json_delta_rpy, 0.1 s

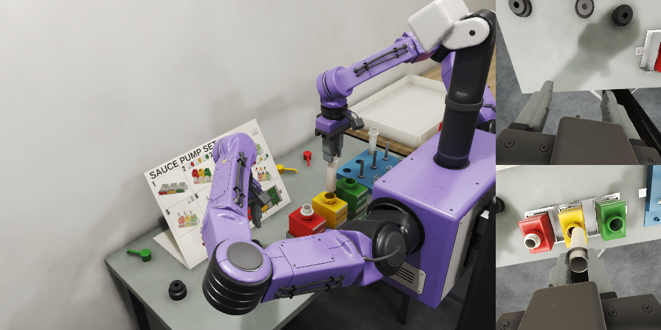R 388 -59 256, 0 -1 -100, -2 -100 1, 26. L 387 291 219, 0 0 -100, -26 -97 0, 68. Base. Camera -245 817 925, 63 -56 -54, -69 -72 -7

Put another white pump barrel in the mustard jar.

{"right": {"grip": 0.22}}
